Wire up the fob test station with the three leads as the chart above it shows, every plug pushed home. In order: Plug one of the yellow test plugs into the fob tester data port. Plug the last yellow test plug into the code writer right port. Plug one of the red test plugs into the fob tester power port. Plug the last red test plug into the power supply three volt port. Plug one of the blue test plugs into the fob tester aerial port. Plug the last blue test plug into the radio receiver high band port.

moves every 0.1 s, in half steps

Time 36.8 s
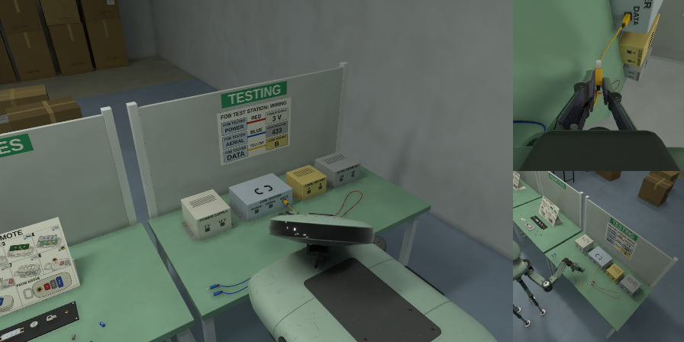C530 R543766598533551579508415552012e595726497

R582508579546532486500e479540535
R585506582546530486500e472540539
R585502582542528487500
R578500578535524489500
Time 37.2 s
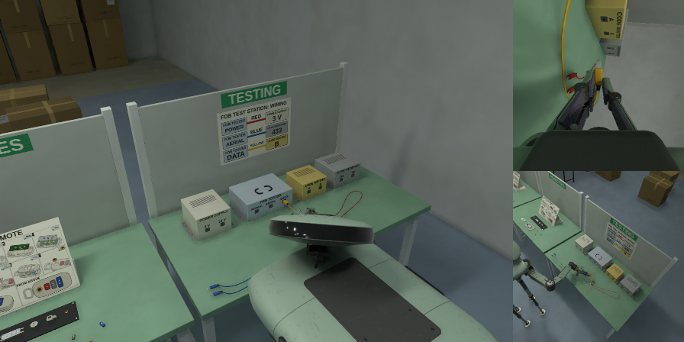C530 R561766615555521581507402521012e590734504

R569498567528520490500
R556498554522514493500e474522525
R543498542515510495500
R528498531511506497500
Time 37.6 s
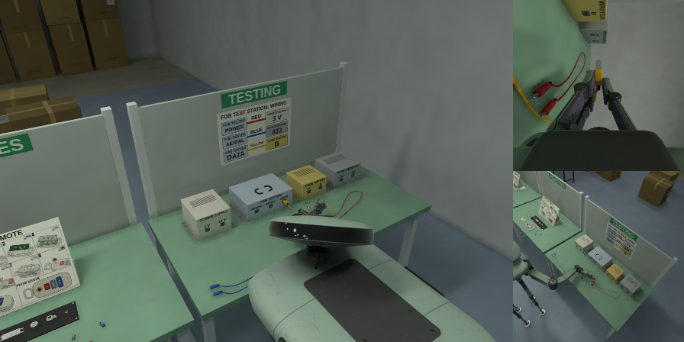C530 R574765627565505576503400504012e585740509

R515500516
hold
hold
hold
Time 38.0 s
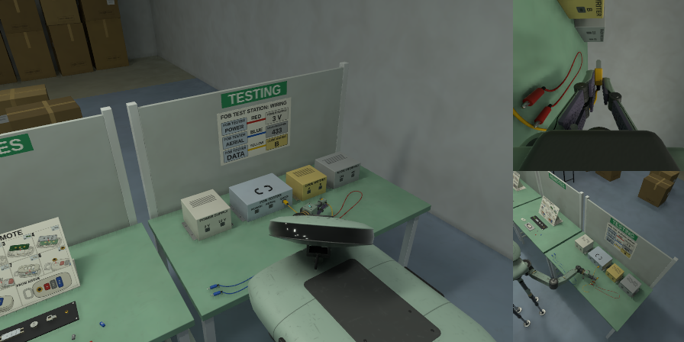C530 R576765629566503575502400501012e584741510

B503495500
B507487499
B512478499
B517470499
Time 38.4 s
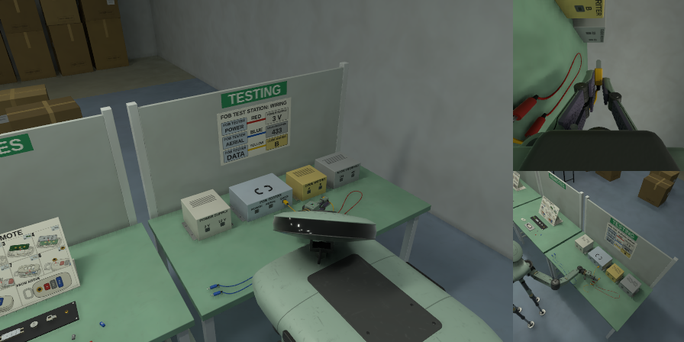C530 R580765635566503575502400501012e587741515

B520465499
B521463498
B521463498
B519466499
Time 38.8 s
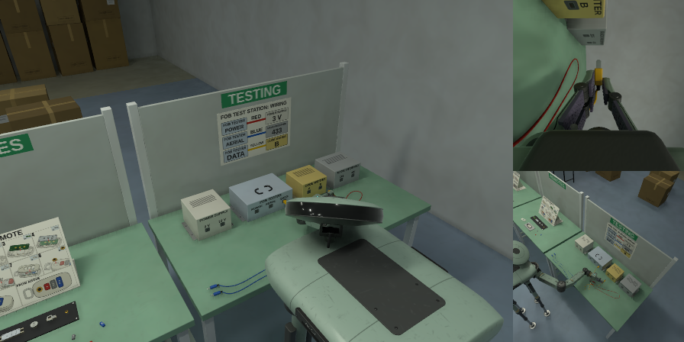C530 R589765650566503575503400501012e595741530

B516472499
B511480499
R499498499 B506490500
hold
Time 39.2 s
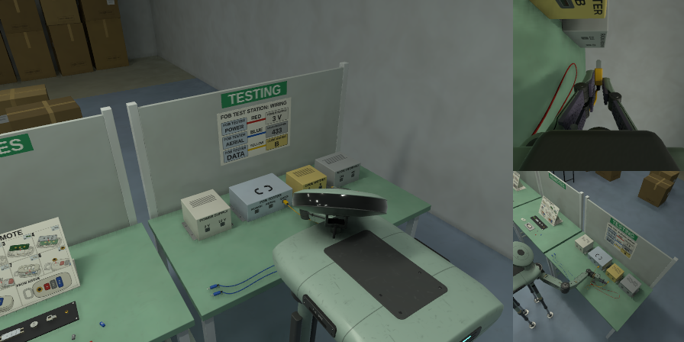C530 R594766658567503575503400502012e601741539

hold
hold
hold
hold
hold
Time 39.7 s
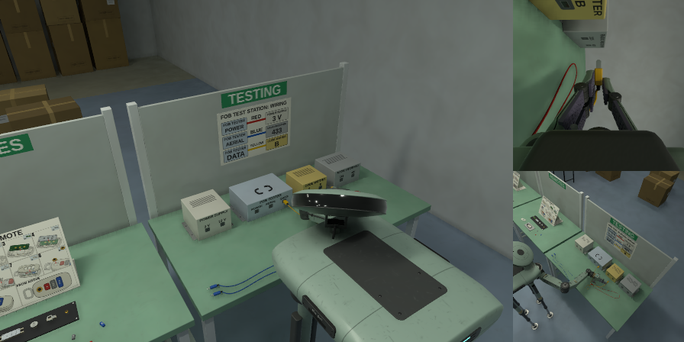C530 R593765657567503575502400501012e600741538

R496512507
R491528516
R487544526
R483550530500498500500
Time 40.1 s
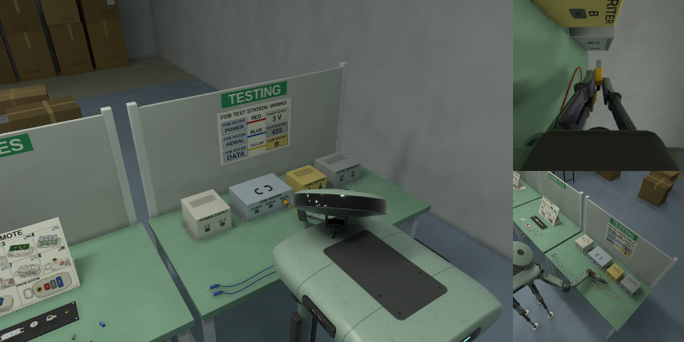C530 R591772661567503574503400501012e597744541

R483544530
R483532528
R488518519
R493508510
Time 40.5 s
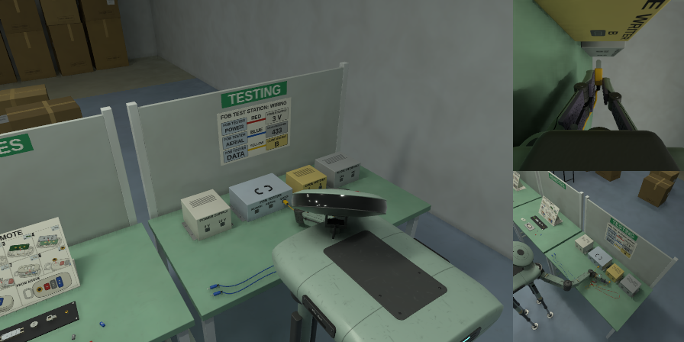C530 R588778666566503575502400501012e591750545

R496502504
R499500501
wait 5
R499500501
R497500506
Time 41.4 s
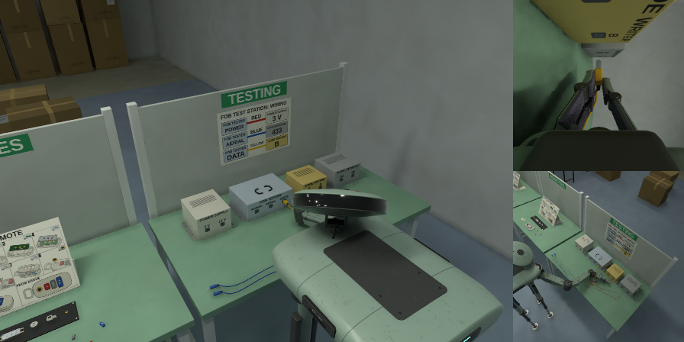C530 R588778666566503575502400501012e591750546

R495500509499500499500
R492500509
R492500509
R493500510e488494508
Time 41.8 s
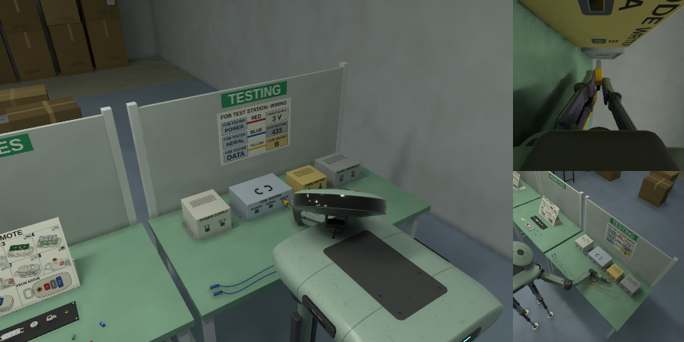C530 R587778668566503575502400502012e589750547

R493500510
R495498509
R492500509
R492500509
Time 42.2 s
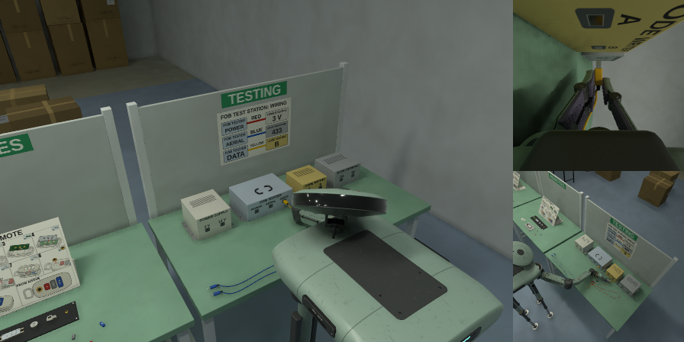C530 R585778670566503575502400502012e586750548

R493500510500502500500
R495500509
R492500509
R495500509
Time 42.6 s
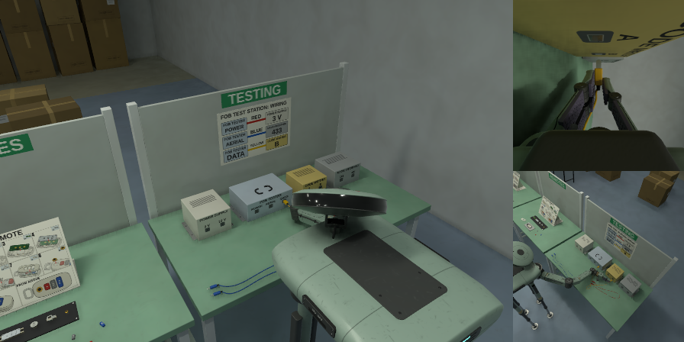C530 R584778672567503574502400502012e583750550

R495500509
R495500509
R493500510
R493500510
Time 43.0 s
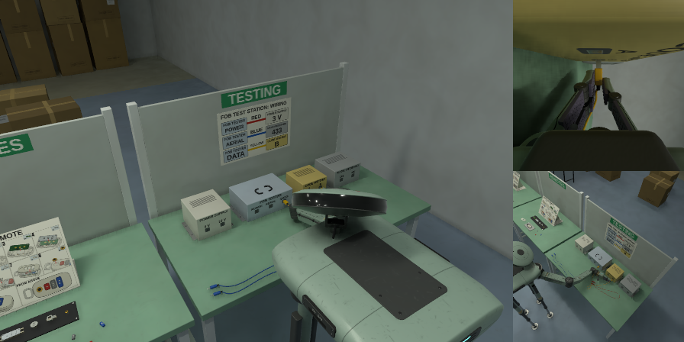C530 R583778674567503574502400502012e581751551

R495500509
R493500510
R492500514
R491500516
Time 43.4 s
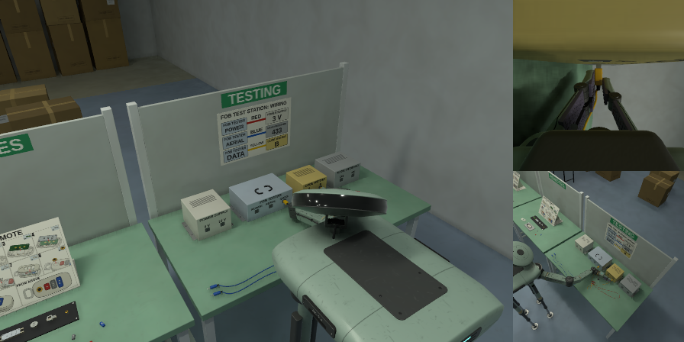C530 R582778675567503574502400502012e579752552

R491500516
R489500517
R488500519
R489500520
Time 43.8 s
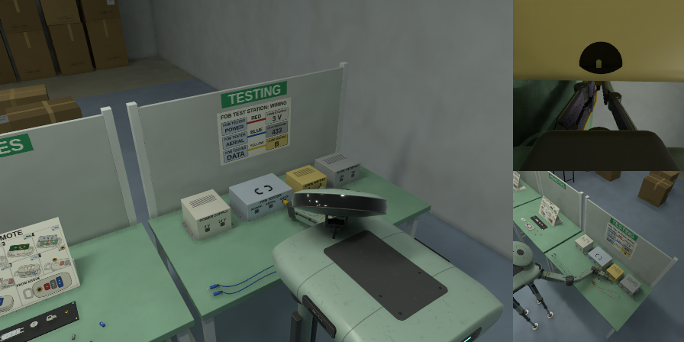C530 R581778677568503573502400502012e576752553

R500502500500500500500
R500500500500496500500
hold
hold
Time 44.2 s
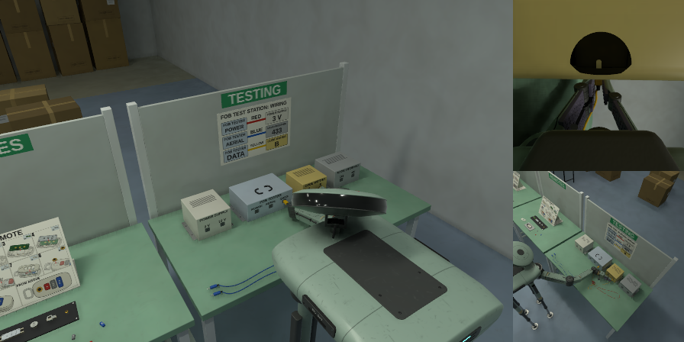C530 R582778677567503574502400502012e577752553

R496500502500500500500
hold
hold
R497500500500496500500
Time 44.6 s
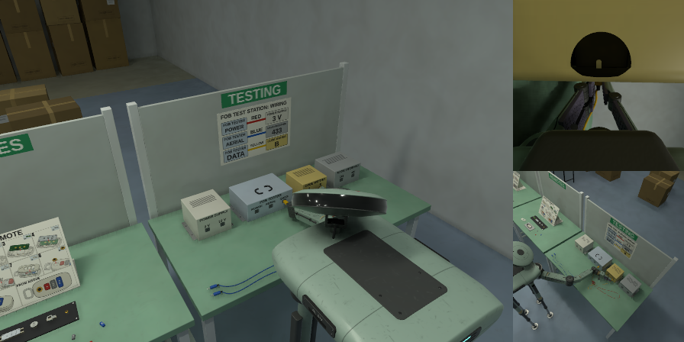C530 R581778677568503574502400502012e577752553

hold
hold
hold
R497500500500500500515
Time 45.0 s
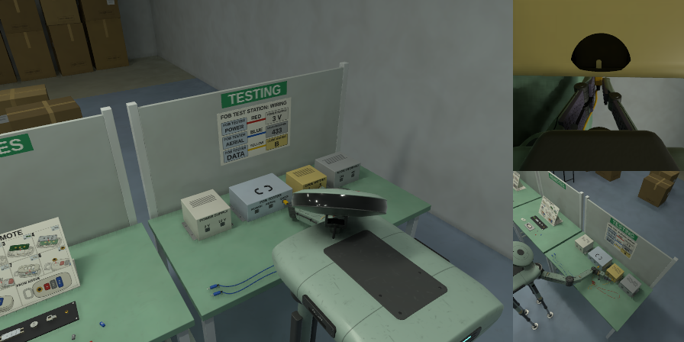C530 R582778677567503574502400502012e578752552

hold
hold
hold
hold
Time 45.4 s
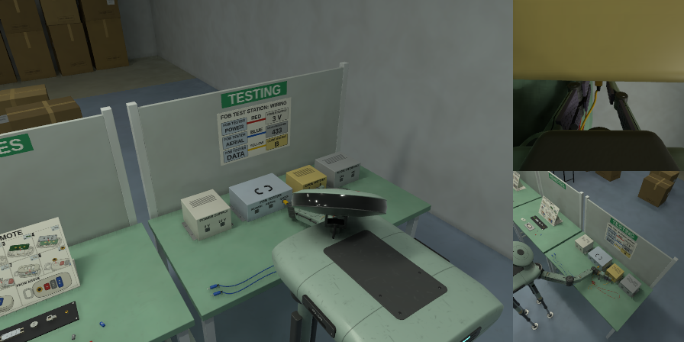C530 R581778677567503574502400502027e577752552

hold
hold
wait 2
R494500492500500500491
R488498481
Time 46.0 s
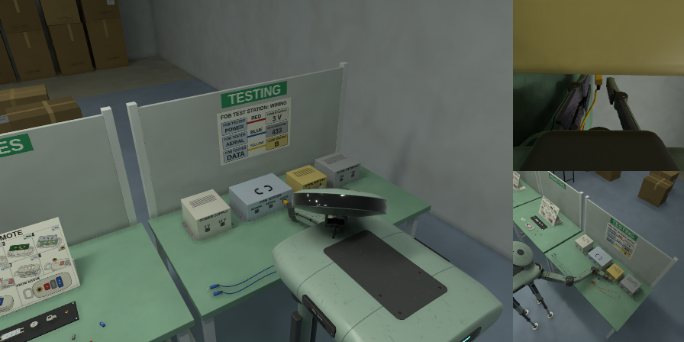C530 R580778676567503574502400502026e578752552

R485490467
R484480455
R488460445
R496444439494496500500e560450471
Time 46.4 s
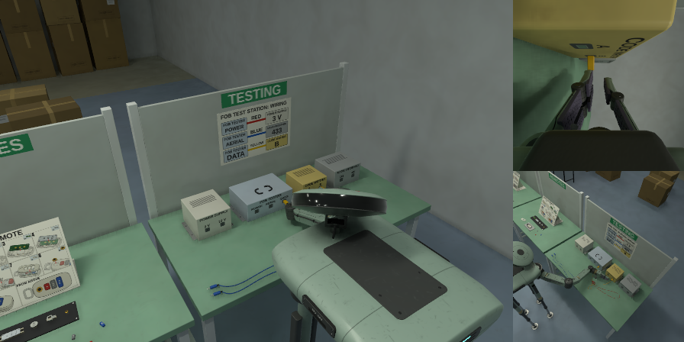C530 R577772666566503575502400502018e585749549

R505454439479486499500
R509474440463476499500
R509490449455470499500
R510494454449466499500
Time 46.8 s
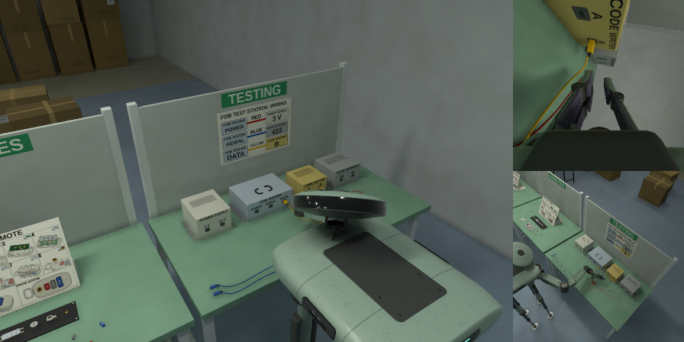C530 R579767654552523582498404528018e601736537

R508496461448466501500
R507494466448466501500e539426443
R506494467448464501500e528426449
R507494469448464501500e517430455
